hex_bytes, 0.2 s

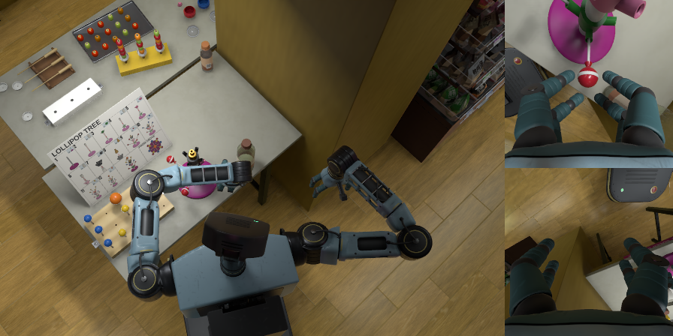R 300 1653 602, 0 100 0, -97 0 -24, 95, tips 19 -55 131, 19 56 132, -19 56 132, -19 -56 132. L -50 1779 679, -26 93 28, 16 -24 96, 37, tips 18 26 130, 19 -27 131, -19 -15 128, -19 16 128. Base. Camera 1897, 2 93 37, 100 -3 0

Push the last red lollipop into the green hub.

71C9A07C17AF7E278450D80086A80280079380480079380480086D8047BB80074E800800800A3C8027DD8028008208008007DE805800822814800800800
